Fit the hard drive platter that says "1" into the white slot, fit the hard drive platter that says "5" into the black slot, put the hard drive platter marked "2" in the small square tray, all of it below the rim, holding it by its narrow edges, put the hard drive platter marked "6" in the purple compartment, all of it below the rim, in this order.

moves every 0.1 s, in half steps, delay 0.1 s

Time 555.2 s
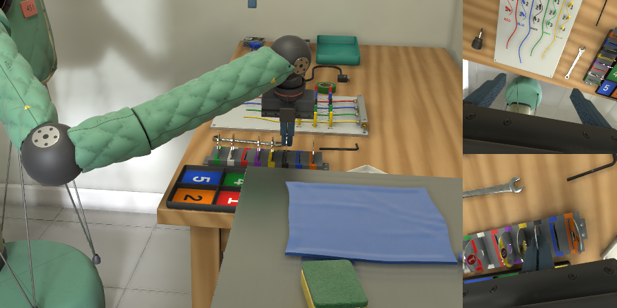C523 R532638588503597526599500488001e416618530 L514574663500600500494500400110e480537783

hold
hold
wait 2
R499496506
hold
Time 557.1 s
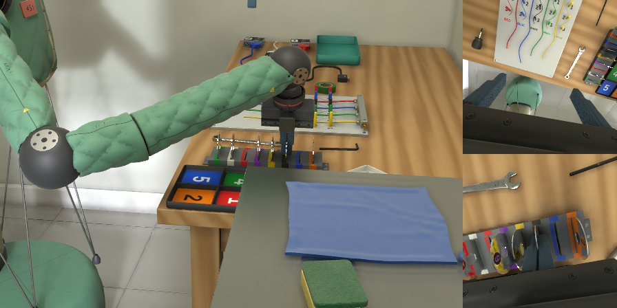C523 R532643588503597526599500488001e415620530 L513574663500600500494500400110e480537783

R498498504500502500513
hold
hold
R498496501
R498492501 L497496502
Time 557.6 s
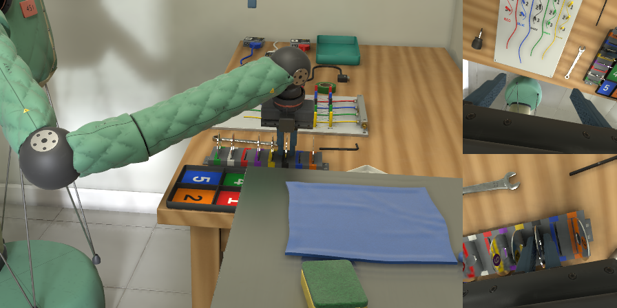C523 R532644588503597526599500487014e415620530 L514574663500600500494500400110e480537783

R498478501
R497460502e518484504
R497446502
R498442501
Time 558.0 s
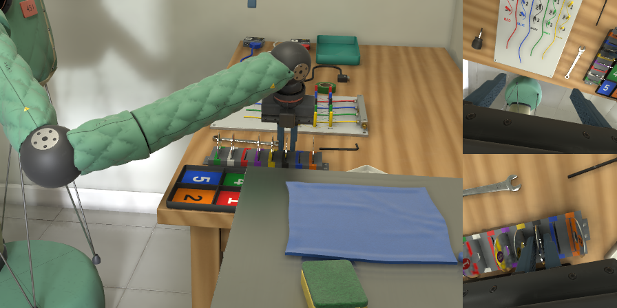C523 R532640588503597526599500487014e416618529 L513574662500600500494500400110e480537783

R500454503
R498470501
R498484501
hold
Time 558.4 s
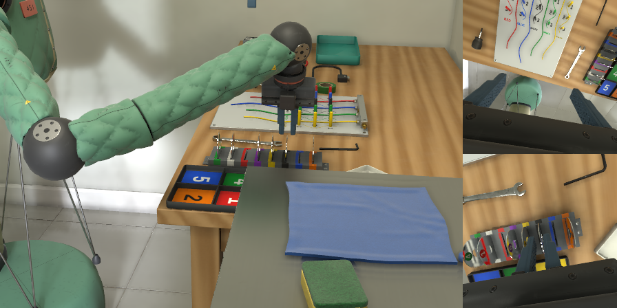C523 R532631588503597526599500487014e418615529 L513574663500600500494500400110e480537783

hold
R500496503497504502540
R501494502495510506540
R506494501493518508540
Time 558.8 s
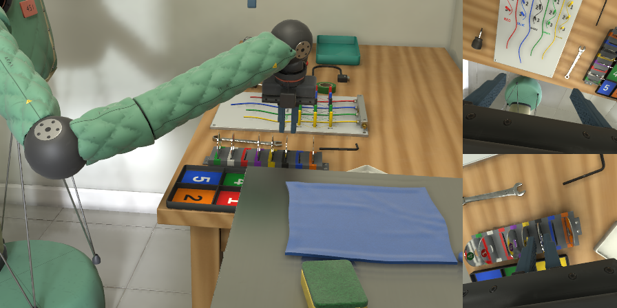C523 R532630588502597524599501485014e418614529 L513574662500600500494500400110e480537783

R507494500490524510540e527480510
R507492500490530513535e529464506
R508490497489532516500e532458506
R508494497489532516500e534460509
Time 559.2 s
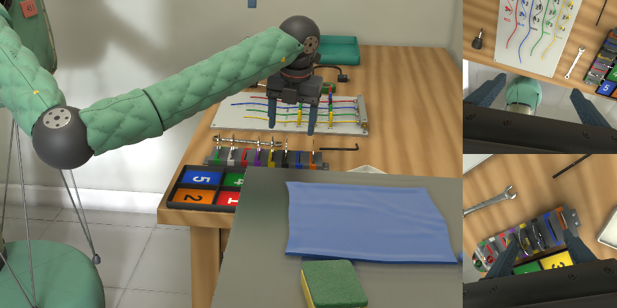C523 R534629588498598518594508466076e422610530 L514574662500600500494500400110e480537783

R509494498488532514500e537460513
R510490500488534514500e536450511
R508490501486534515500e538448514
R509492498488534514500e539458519
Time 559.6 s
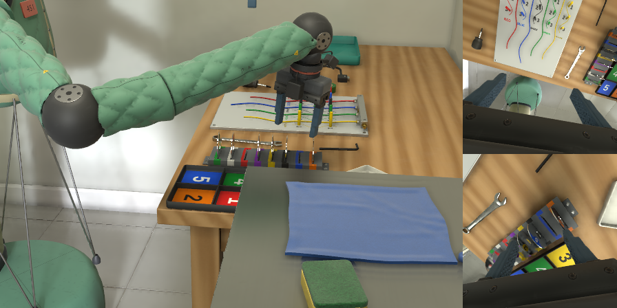C523 R537629587490599510581514443076e428599530 L513574663500600500494500400110e480537783

R509492498489532516500e537456520
R508492497489532516500e537450520
R507492500488532514500e538446521
R507492500488534514500e539456526
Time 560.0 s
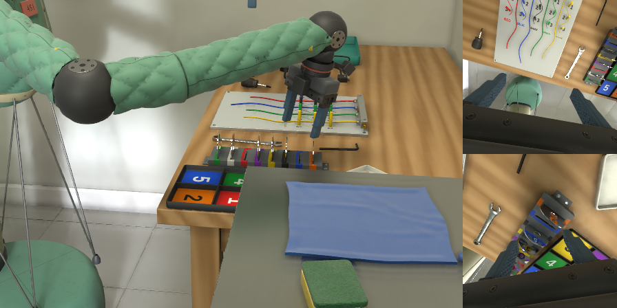C523 R539628586480598505562516423076e433588532 L513574662500600500494500400110e480537783

R509490498486534515500e540458530
R510492500486532515500e543456535
R510492500488532514500e541456535
R507492500489534516500e540468537
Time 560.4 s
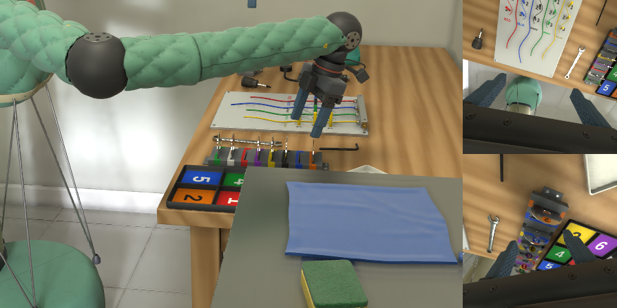C523 R541627586470595502539514409076e439577535 L513574663500600500494500400110e479537783

R507492500489534516500e540472540
R509492498488534514500e541472542
R508492501488532514500e539470543
R507496500488530514500e541482545
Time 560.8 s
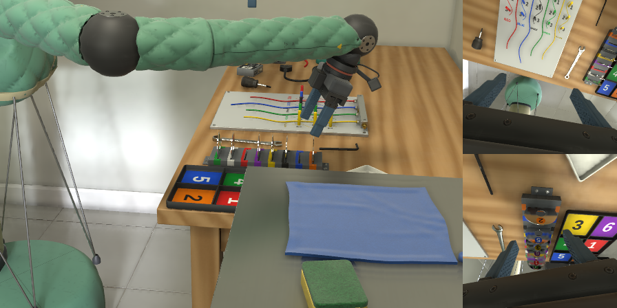C523 R543626585460591503513509401076e445568540 L513574662500600500494500400110e480536783

R509494498488530514500e539490546
R506504501491526512500e535494544 Le504506489
R504514502493518508500
R501532502495512504500
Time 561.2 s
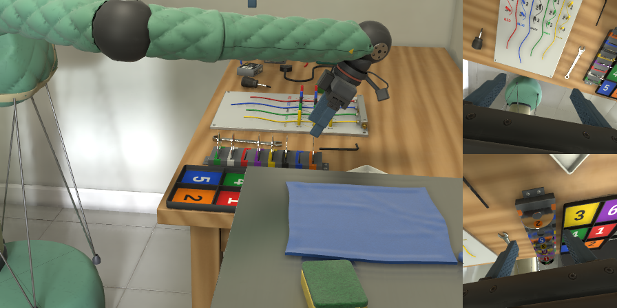C523 R545627585452587505492501400076e449563546 L513574663500600500494500400110e479536783

R498546501497506502500
R498552501e521534529
R498546501500500500500e524528529
R497534502
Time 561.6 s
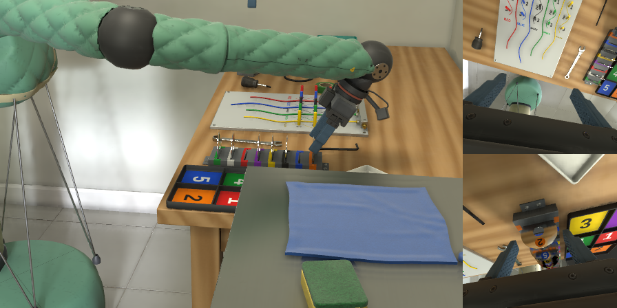C523 R546638585450587506488499401076e451567548 L513574662500600500494500400110e479536783

R497518502
R497506502
hold
hold
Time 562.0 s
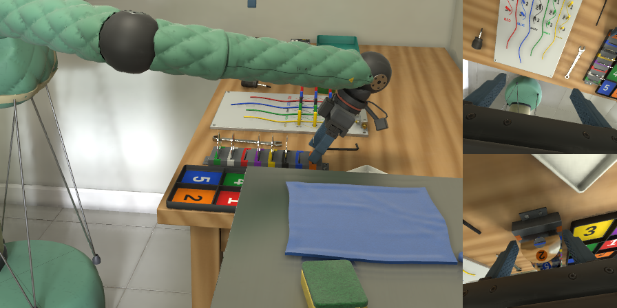C523 R546642585450587506488500401076e451569549 L513574663500600500494500400110e479537783

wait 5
R497496500500500500484
hold
R497498502
hold
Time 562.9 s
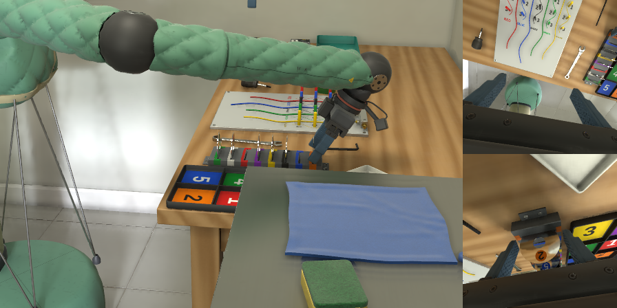C523 R546642584450587506488500401066e451569549 L513574663500600500494500400110e479537783

R497492502
R497482502
R497474502
R498470501
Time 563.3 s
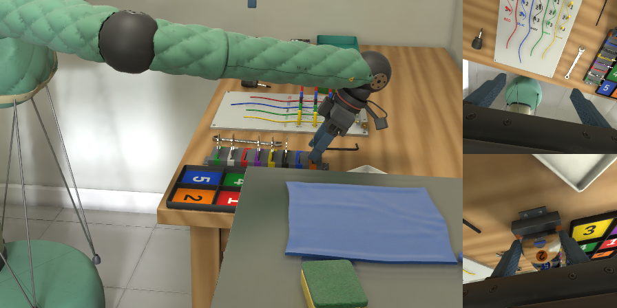C523 R546641585450587506488500401064e451569548 L514574662500600500494500400110e479537783

R498464501
R498454501
R500446500499500498500
R505440496499500496500e513476518
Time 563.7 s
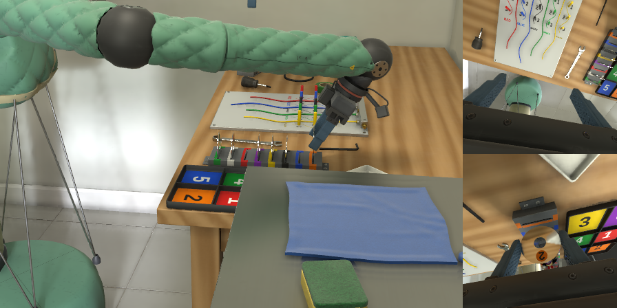C523 R546634585450587506488500401064e451566548 L513574663500600500494500400110e479537783

R516446491499500488500e511478514
R527466483499500481500e506490511
R535490474497502475500
R543506468495502469500
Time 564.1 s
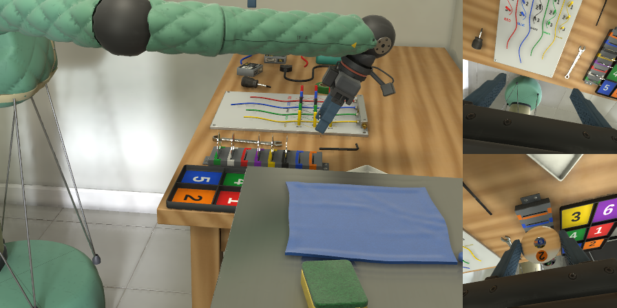C523 R549624582458590505488500401064e449560546 L513574663500600500494500400110e479536783

R549514466494502465500
R551518465493502463500
R551520465494500465500
R551520465495500464500e500518500
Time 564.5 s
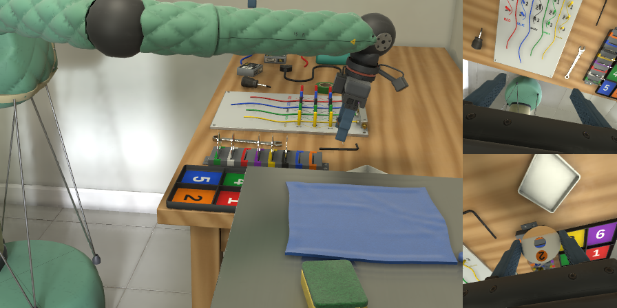C523 R560627575480598502486499401064e447561543 L513574662500600500494500400110e479537783

R548520467495502464500e499514498
R545520469495502466500e500522500
R537524475494500472500e506530505
R530528480496500478500e507528510
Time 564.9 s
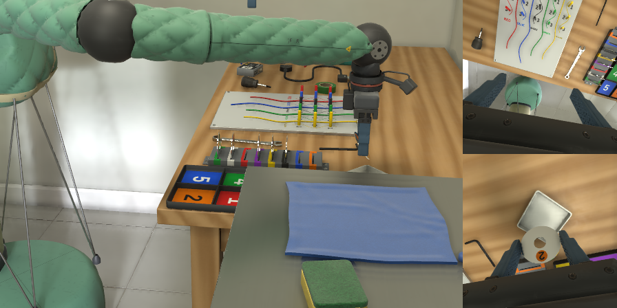C523 R571632567505600499485500401064e444562540 L513574663500600500494500400110e479536783

R519528489498502484500
R508518494
R500510500
hold
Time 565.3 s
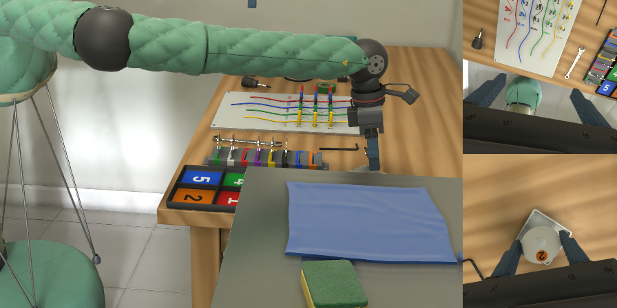C523 R576639564517599498484500401064e443565538 L513574662500600500494500400110e479536783

hold
hold
R498508501
R498518501499498498500
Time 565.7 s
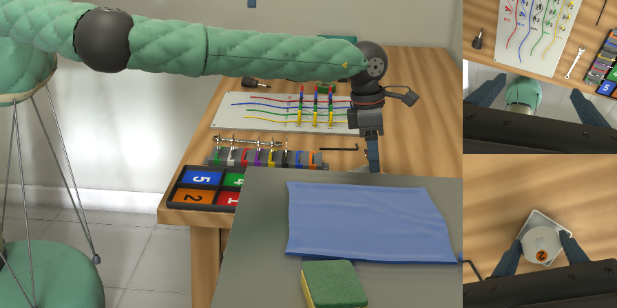C523 R576639564517599498484500401064e443566538 L513574663500600500494500400110e479536783

R498520501
R500512503
R495508504
R492508503
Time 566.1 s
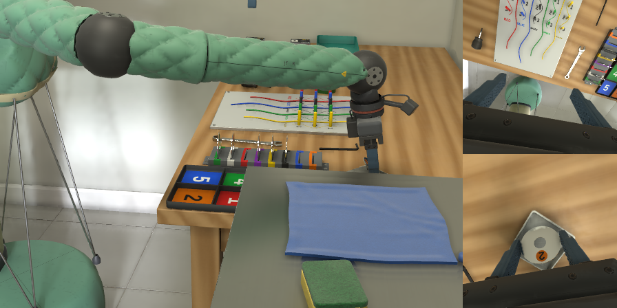C523 R576644564517598497485500401064e443568539 L513574662500600500494500400110e479536783

R490506503
R490506503
R491508502
R492510503
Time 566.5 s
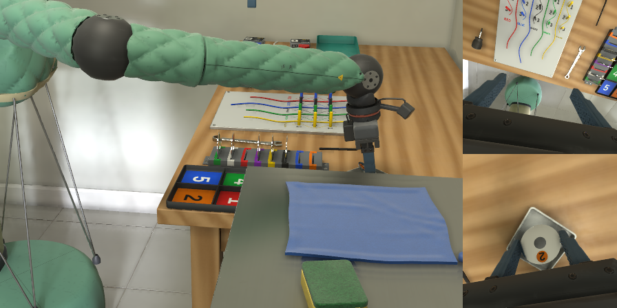C523 R575646564518598497485500401064e442569538 L513574663500600500494500400110e479536783

R492508503
R494504502
hold
R498496501
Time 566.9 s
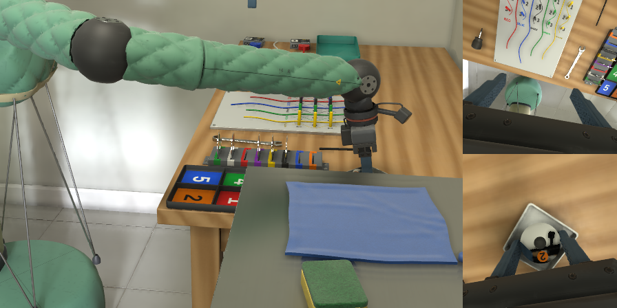C523 R574649564517598497485500401064e441570537 L513574662500600500494500400110e480536783

hold
hold
R497496502500500500510
R497496502500500500505
hold
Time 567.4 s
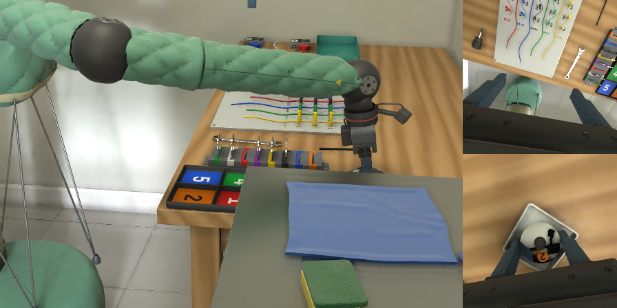C523 R574649564517598497485500401070e441570537 L513574663500600500494500400110e479536783

hold
hold
hold
R498492501
R498478501
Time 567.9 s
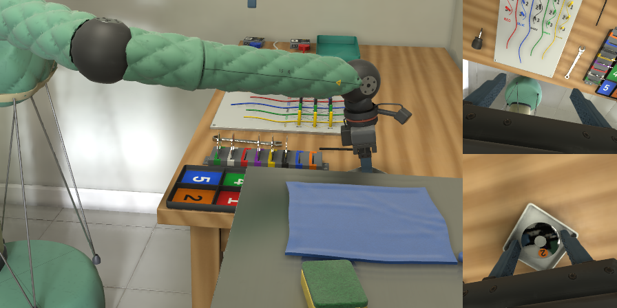C523 R574649564517598497485500401069e441570537 L513574663500600500494500400110e479536783

R497464502e516494515
R492448506e514482512
R482438509501500504500
R460440520501500512500
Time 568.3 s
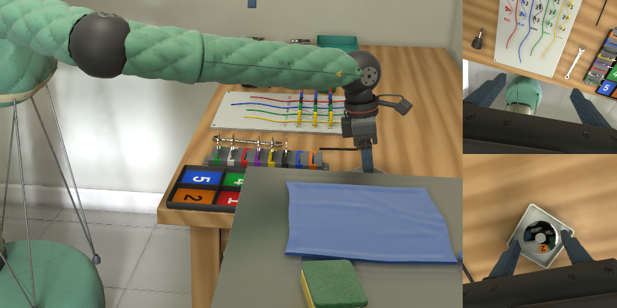C523 R573643564517598497485500401069e441567536 L513574662500600500494500400110e479536783

R437454529502500516500
R417468536503498520500
R405480540503498525500e488494491
R397488546505498526500e491492492
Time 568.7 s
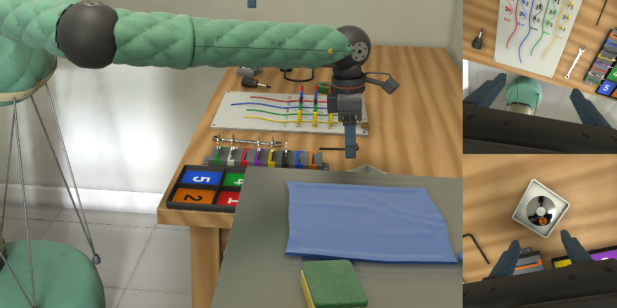C523 R561633569507600498486500401069e436562532 L513574663500600500494500400110e480536783

R399490545503500528500
R401488544504500529500
R399490545506498528500
R405490543505498526500e494506495
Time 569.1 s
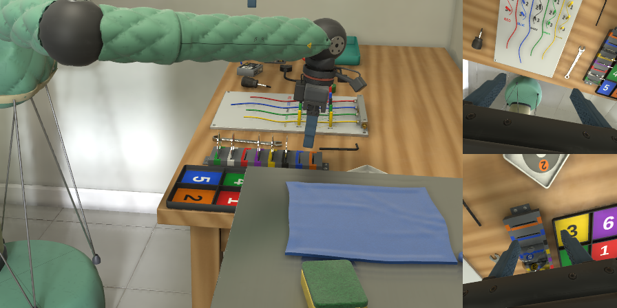C523 R540631578488599501486499401069e430560527 L513574663500600500494500400110e479537783

R413492540503498525500e495502496
R429492532504500519500e500502500
R445496526504500515500e505506504
R461496519501500512500e510510507
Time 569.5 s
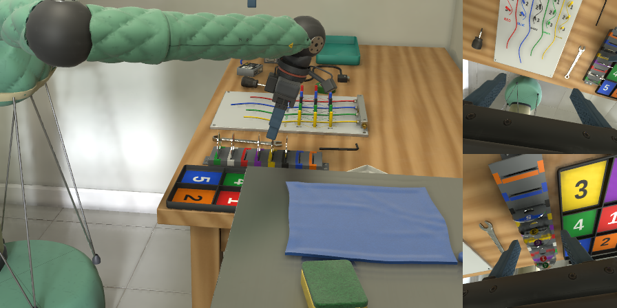C523 R522630586472596503488500401069e426559523 L513574663500600500494500400110e480536783

R477494512500500507500
hold
R494498502
hold
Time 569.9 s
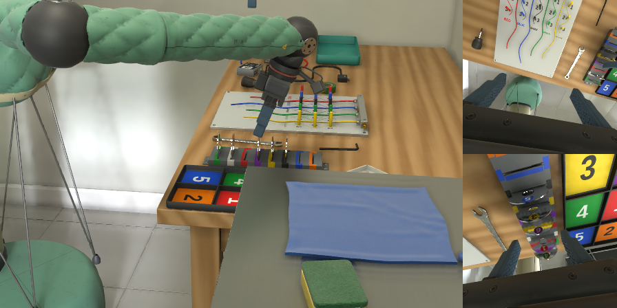C523 R516629588466594504488500401069e425560523 L513574663500600500494500400110e480536783

hold
R498514504500500500507
R498532504
R497546502
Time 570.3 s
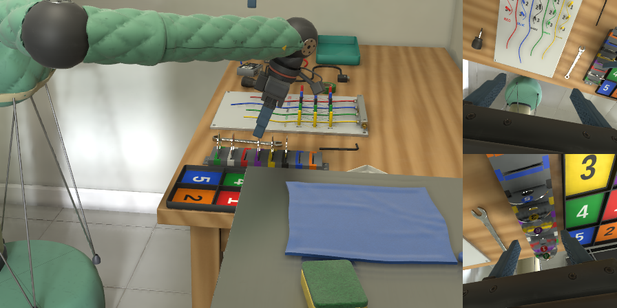C523 R516631588466594504488500401069e425560523 L513574663500600500494500400110e480536783

R498546501
R498536501
R497524502
R497508502
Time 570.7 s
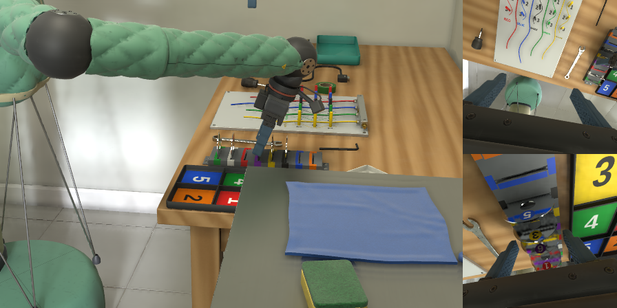C523 R516641588466594504488500401076e426565523 L514574662500600500494500400110e480536783

hold
hold
R500498503500500500484
hold
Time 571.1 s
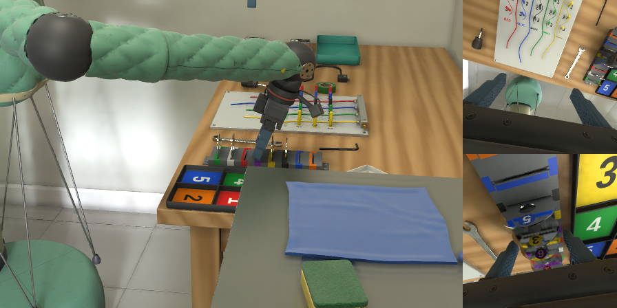C523 R516642588466594504488500401076e426565523 L513574663500600500494500400110e480536783

hold
hold
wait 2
R498490501
R498482501
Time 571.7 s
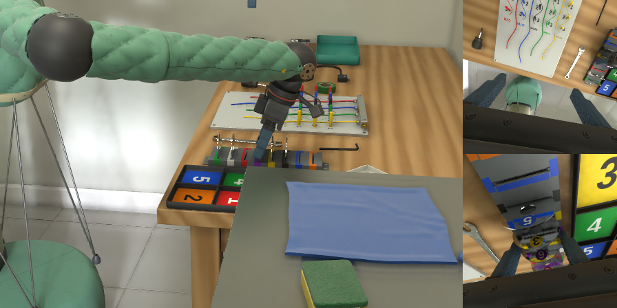C523 R516643589466594504488500401064e426566523 L513574663500600500494500400110e480536783

R498476501e513494508
R497472502e512494509
R497462502e512492509
R498452501e512488509
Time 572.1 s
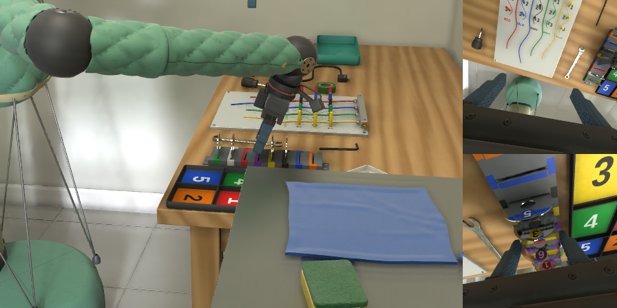C523 R516639589466594504488500401064e426564523 L513574663500600500494500400110e479537783

R500442497e506486505
R500438490498504497500e501484502
R503446478494510492500e496484498
R507466465493516488500e486492491
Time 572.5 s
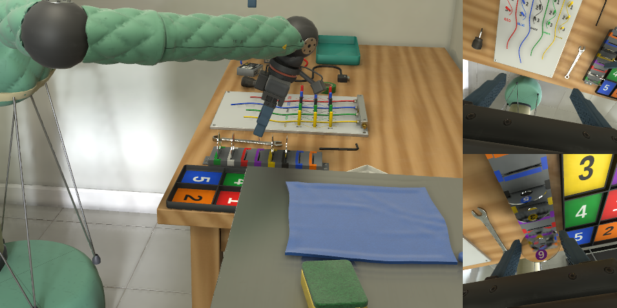C523 R516627587467594504486499401064e424559522 L513574662500600500494500400110e480536783

R510484453490522483500
R512502442487524480500
R512510436486526478500
R512512436486528478500
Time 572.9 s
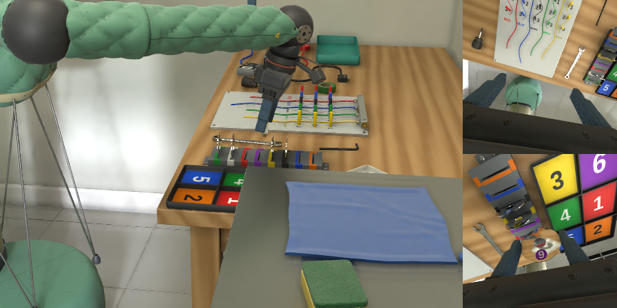C523 R519624577479598501472495404064e418557518 L513574662500600500494500400110e480536783

R512512436488528477500
R512512436488526477500e478506487
R512512436486526478500e479504488
R512510439485526476500e483504490
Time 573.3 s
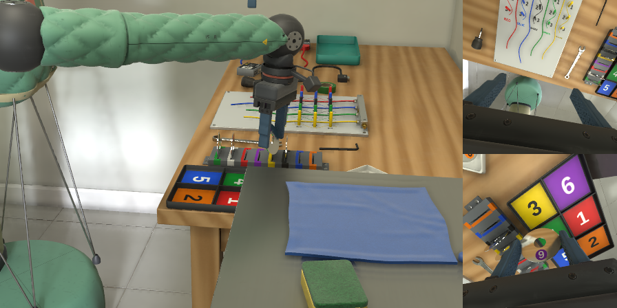C523 R522628563495600495452493413064e409558512 L513574662500600500494500400110e479536783

R512512436485528476500
R512512436486528478500
R512514439487526480500
R510514446487522480500
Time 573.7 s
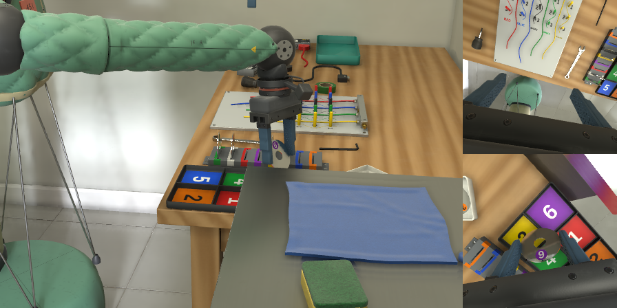C523 R525631548510598484433494426064e403559509 L513574662500600500494500400110e480536784

R508516454489520481500
R507520462492516486500
R503522473496512491500
R500520487496506495500
